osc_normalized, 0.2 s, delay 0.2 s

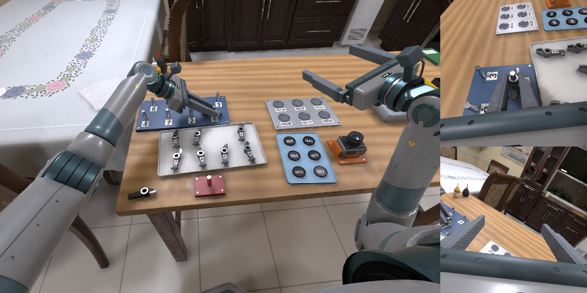R 543 -448 266, 98 6 -19, 11 -95 28, 128. L 717 -179 35, -9 -78 -62, -99 12 0, 21. Camera 129 -25 557, 61 -19 -77, -30 -95 0

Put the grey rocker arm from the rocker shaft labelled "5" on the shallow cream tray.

[0.000, 0.000, 0.000, 0.000, 0.000, 0.000, -1.00, 0.000, -0.001, 0.113, 0.000, 0.000, 0.000, 1.00]
